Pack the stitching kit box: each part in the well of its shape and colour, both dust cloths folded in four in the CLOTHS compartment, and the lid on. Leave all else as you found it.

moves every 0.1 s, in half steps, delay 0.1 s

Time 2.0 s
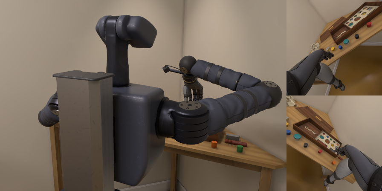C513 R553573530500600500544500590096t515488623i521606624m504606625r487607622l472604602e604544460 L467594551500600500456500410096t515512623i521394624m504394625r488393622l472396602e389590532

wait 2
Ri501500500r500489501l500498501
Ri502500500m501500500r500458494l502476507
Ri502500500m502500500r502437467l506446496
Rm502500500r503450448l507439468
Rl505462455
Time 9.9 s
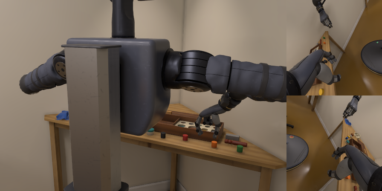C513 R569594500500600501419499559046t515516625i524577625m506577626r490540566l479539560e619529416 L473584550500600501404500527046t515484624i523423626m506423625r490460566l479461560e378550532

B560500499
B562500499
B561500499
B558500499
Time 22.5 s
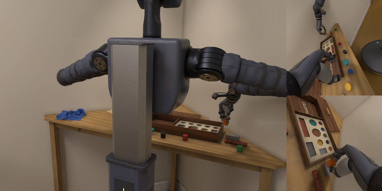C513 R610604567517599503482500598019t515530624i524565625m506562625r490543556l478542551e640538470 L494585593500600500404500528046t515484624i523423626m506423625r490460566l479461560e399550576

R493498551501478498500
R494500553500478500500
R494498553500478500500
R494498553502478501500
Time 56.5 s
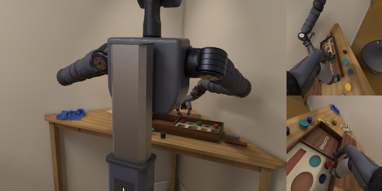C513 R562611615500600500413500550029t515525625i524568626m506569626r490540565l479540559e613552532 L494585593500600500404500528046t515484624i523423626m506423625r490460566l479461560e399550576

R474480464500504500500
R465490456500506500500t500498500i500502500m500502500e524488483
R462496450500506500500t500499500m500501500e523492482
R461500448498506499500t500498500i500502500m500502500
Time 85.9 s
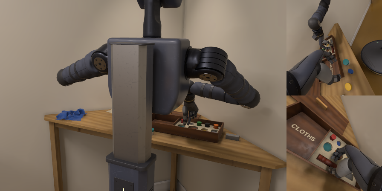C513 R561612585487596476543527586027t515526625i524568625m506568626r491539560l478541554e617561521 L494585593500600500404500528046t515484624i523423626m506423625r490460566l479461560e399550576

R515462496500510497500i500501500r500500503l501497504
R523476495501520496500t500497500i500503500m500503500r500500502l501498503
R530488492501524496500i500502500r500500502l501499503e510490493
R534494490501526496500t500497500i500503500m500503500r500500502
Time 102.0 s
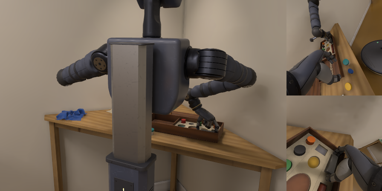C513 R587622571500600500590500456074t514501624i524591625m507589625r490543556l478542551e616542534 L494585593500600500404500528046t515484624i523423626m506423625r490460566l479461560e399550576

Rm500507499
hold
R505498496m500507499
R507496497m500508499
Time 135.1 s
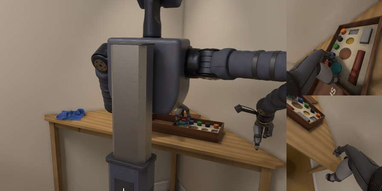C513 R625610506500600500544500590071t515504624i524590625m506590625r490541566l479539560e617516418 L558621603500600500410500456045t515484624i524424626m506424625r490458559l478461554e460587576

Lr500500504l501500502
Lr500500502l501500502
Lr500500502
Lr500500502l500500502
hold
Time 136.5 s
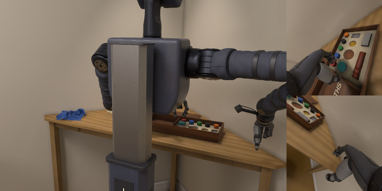C513 R626610506500600500544500590071t515504624i524590625m506590625r490541566l479539560e617516418 L553609603500600500410500456045t515483624i524423626m506423625r490460566l479461559e456585580

L433500504
L433500504500498500500
L432498506
L433500504
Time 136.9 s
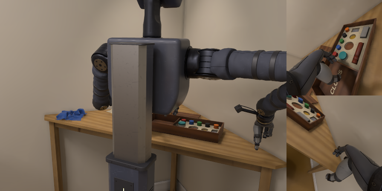C513 R625610506500600500544500590071t515504624i524590625m506590625r490541566l479539560e617516418 L539608604501600500411501455046t515484624i524423626m506423625r490460566l479461559e442583578

L433500504i500499500m500499500
L432500506500498500500
L432500506t500501500
L433500504499498502500
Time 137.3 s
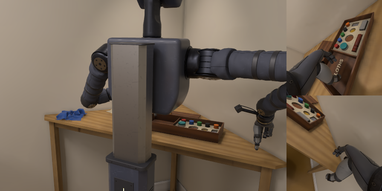C513 R625610506500600500544500590071t515504624i524590625m506590625r490541566l479539560e617516418 L524608605501600500411501454047t515484624i524422626m506422625r490460566l479461559e426580575

L433500504
L433500504500498500500
L433498504i500499500m500499500
L432500506
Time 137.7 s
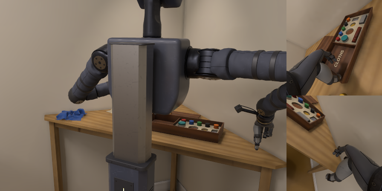C513 R625610506500600500544500590071t515504624i524590625m506590625r490541566l479539560e617516418 L507608606501600500412501453048t515485624i524422626m506422625r490460566l479461559e408569570

L433500504500498500500
L435502505
L438504505t500501500
L449516503
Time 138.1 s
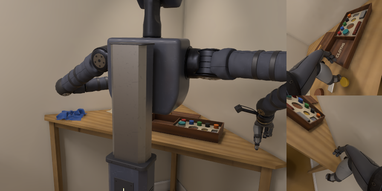C513 R625610506500600500544500590071t515504624i524590625m506590625r490541566l479539560e617516418 L492608608501600500412501452049t515485624i524421626m506421625r490460566l479461559e395556566

L464530502499498502500
L480540500
L492544501
L497536500
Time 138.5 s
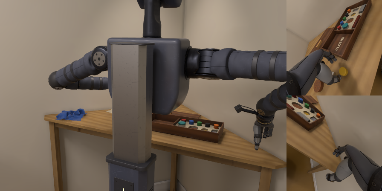C513 R625610506500600500544500590071t515504624i524590625m506590625r490541566l479539560e617516418 L486613608500600500413500451050t515486624i524421626m506421625r490460566l479461559e392553564

L500522500
hold
L500502500
hold
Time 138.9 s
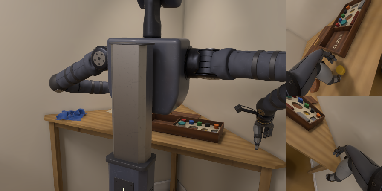C513 R625610506500600500544500590071t515504624i524590625m506590625r490541566l479539560e617516418 L485619608500600500413500451050t515486624i524421626m506421625r490460566l479461559e393556563

hold
L500502500
L500504500
L500506500
L500510500
L500514500
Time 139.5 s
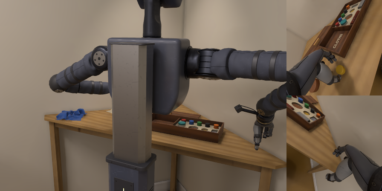C513 R625610506500600500544500590071t515504624i524590625m506590625r490541566l479539560e617516418 L485620608500600500413500451050t515486624i524421626m506421625r490460566l479461559e393556563

L500516500
L500516500
L500514500
L500514500
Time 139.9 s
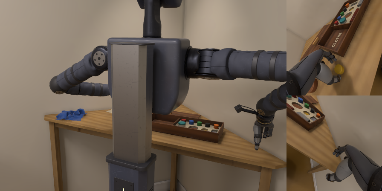C513 R625610506500600500544500590071t515504624i524590625m506590625r490541566l479539560e617516418 L485623608500600500413500451050t515486624i524421626m506421625r490460566l479461559e394558562

L500514500
L500514500
L500512500
L500508500
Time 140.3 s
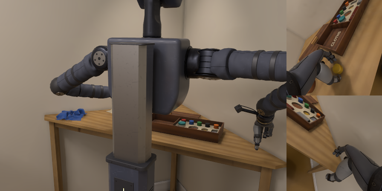C513 R625610506500600500544500590071t515504624i524590625m506590625r490541566l479539560e617516418 L485626608500600500413500451050t515486625i524421626m506421625r490460566l479461559e395560561

L500506500
hold
hold
hold
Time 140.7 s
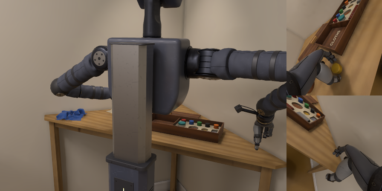C513 R625610506500600500544500590071t515504624i524590625m506590625r490541566l479539560e617516418 L486627608500600500413500451050t515486624i524421626m506421625r490460566l479461559e395561561

Lt500495500i500505500m500505500
hold
Lt500495500i500506500m500505500
Lt500496500i500506500m500505500
Lt500496500i500506500m500505500
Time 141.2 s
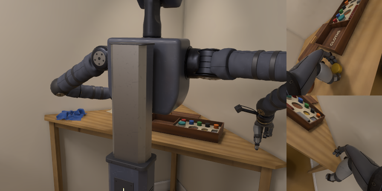C513 R625610506500600500544500590071t515504624i524590625m506590625r490541566l479539560e617516418 L486627608500600500413500451038t515480625i524428626m506427625r490460566l479461559e395561561

Lt500496500i500506500m500505500
Lt500495500i500506500m500505500
Lt500500499i500501500m500505500
Lm500505500
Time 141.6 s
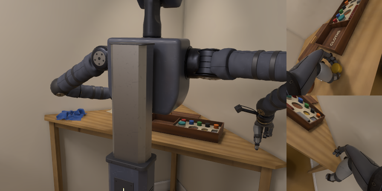C513 R625610506500600500544500590071t515504624i524590625m506590625r490541566l479539560e617516418 L486627608500600500413500451031t515478625i524432626m506433626r490460566l479461559e395561561

Lt500494499i499505499m500501499
Lt501486498i499508498m500502498r500500497l500500498
hold
Lm500504499r500500497l501500497
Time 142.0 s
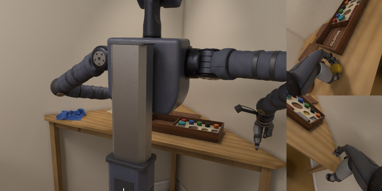C513 R625610506500600500544500590071t515504624i524590625m506590625r490541566l479539560e617516418 L485627608500600500413500451029t515477624i524433626m506433625r490460564l479460558e395561561

Lr500500497
Lr500500497l501499498
Lr500500497l500500498
hold
Lr500499497l500500498
hold
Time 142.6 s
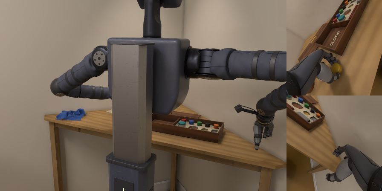C513 R625610506500600500544500590071t515504624i524590625m506590625r490541566l479539560e617516418 L485627608500600500413500451029t515477624i524433626m506433625r490460560l479460554e395561561

L498496499t502487497i499508498r500499497l500499498
L498490499m500505498r500499498l500499498
L500478500
L500464500r500499499l500499499
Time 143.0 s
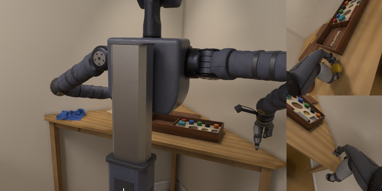C513 R625610506500600500544500590071t515504624i524590625m506590625r490541566l479539560e617516418 L485626608500600500413500451029t515477624i524433626m506433625r490459557l478459552e395559562

L500452500
L502442501t501486497r499499499
L502440501i498509498r499499499
L506444499
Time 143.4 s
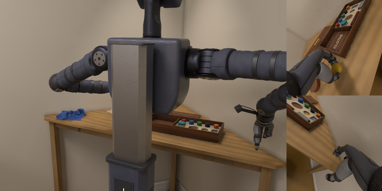C513 R625610506500600500544500590071t515504624i524590625m506590625r490541566l479539560e617516418 L485615608500600500413500451029t515477624i524433626m506433625r490458556l478458551e392552564

L512454497500502500500t502485497
L526464494
L542478493500504500500m500505498
L553490491500504500500i499510497
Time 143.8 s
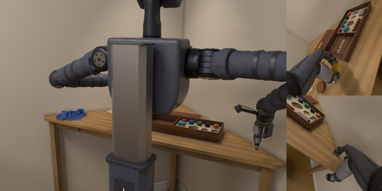C513 R625610506500600500544500590071t515504624i524590625m506590625r490541566l479539560e617516418 L489606607500600500412500452029t515477624i524433626m506433625r490457556l478458551e393552566

L557498489500504500500m499506498
L560500489500504500500
L560500489500504500500
L561498487501506498500
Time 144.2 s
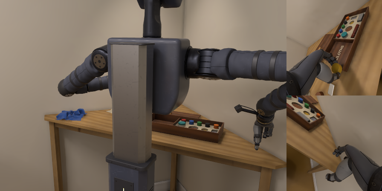C513 R625610506500600500544500590071t515504624i524590625m506590625r490541566l479539560e617516418 L501605605500600500411500455028t515477624i524434626m506434625r490457556l478458551e403565570

L561498487
L561500490500504500500
L561500490500506500500
L560500489
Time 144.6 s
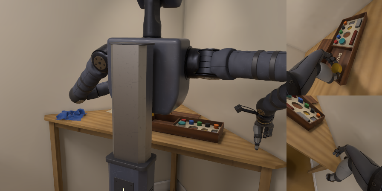C513 R625610506500600500544500590071t515504624i524590625m506590625r490541566l479539560e617516418 L514605602500600500409500458028t515477624i524434626m506434625r490457556l478458551e416574574

L561500487500504500500
L561500487500504500500
L560498489500504500500
L560498489501504498500
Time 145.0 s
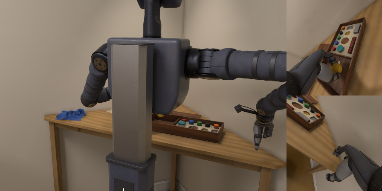C513 R625610506500600500544500590071t515504624i524590625m506590625r490541566l479539560e617516418 L529605599500600500408500461028t515477624i524434626m506434625r490457556l478458551e433581578

L560500489501506498500
L560500489
L560500489500504500500
L559500486500506500500
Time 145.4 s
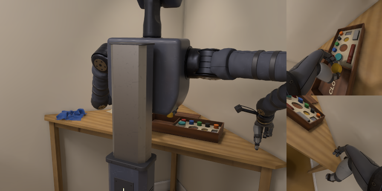C513 R625610506500600500544500590071t515504624i524590625m506590625r490541566l479539560e617516418 L543605597500600500406501465028t515477624i524434626m506434625r490457556l478458551e447584579

L560498489
L560498489500504500500
L560500489500504500500
L560500489501504498500
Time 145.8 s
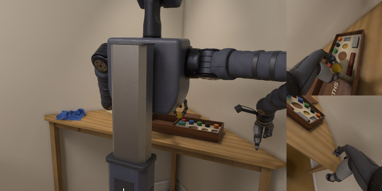C513 R625610506500600500544500590071t515504624i524590625m506590625r490541566l479539560e617516418 L556605594500600500405500468028t515477624i524434626m506434625r490457556l478458551e460584580

L561500487501504498500
L561498487500506500500
L560498489t501484496m501505498
L560498489501504498500
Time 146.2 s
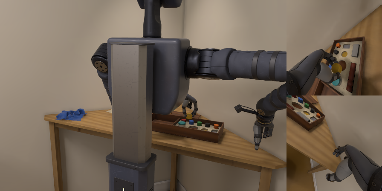C513 R625610506500600500544500590071t515504624i524590625m506590625r490541566l479539560e617516418 L568605591500600500404500471028t515477624i524434626m506434625r490457556l478458551e469583580

L560500489501504498500
L557500489500504500500
L553506488500504500500
L546514491501504498500
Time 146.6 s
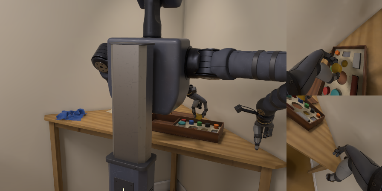C513 R625610506500600500544500590071t515504624i524590625m506590625r490541566l479539560e617516418 L581605589500600500403500474028t515477624i524434626m507434625r490457556l478458551e482581579

L532524493
L517532497
L506532499
L501524498
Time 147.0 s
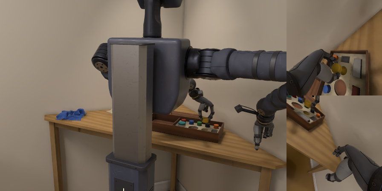C513 R626610506500600500544500590071t515504624i524590625m506590625r490541566l479539560e617516418 L589610587500600501403500476028t515477624i524434626m507434625r490457556l478458551e487581577

L500514500
hold
hold
hold
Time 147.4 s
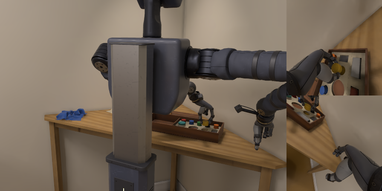C513 R625610506500600500544500590071t515504624i524590625m506590625r490541566l479539560e617516418 L589614587500600501403500476028t515477624i524434626m507434625r490457556l478458551e487582576

Lt503484496
L500500500
L500504500
L500506500
L497508500
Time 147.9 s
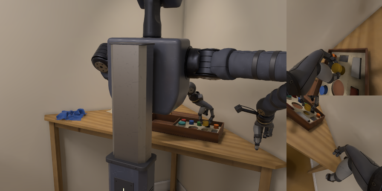C513 R625610506500600500544500590071t515504624i524590625m506590625r490541566l479539560e617516418 L589614587500600501403501476028t516477624i524433626m507434625r490457556l478458551e487582575

L497510500
L499512502
L499510502
L500510500
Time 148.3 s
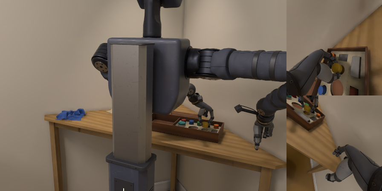C513 R625610506500600500544500590071t515504624i524590625m506590625r490541566l479539560e617516418 L589617588500600501403501476028t516477624i524433626m507434625r490457556l478458551e486582575

L500512500
L498510499
L498510499
L500510500
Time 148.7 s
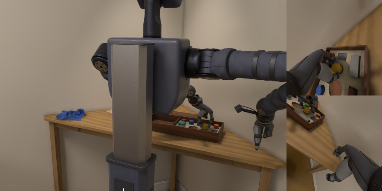C513 R625610506500600500544500590071t515504624i524590625m506590625r490541566l479539560e617516418 L589619587500600501403501476028t516477624i524433626m507434625r490457556l478458551e486583574

L500510500
L500510500
L500510500
L500506500
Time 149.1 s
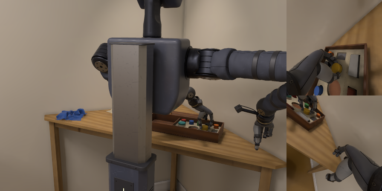C513 R625610506500600500544500590071t515504624i524590625m506590625r490541566l479539560e617516418 L589622588500600501403500476028t516477624i524433626m507434625r490457556l478458551e486584574

L500504500
hold
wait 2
Lt501492499i499505499m500502500
Lt500501500i500501500m500501500
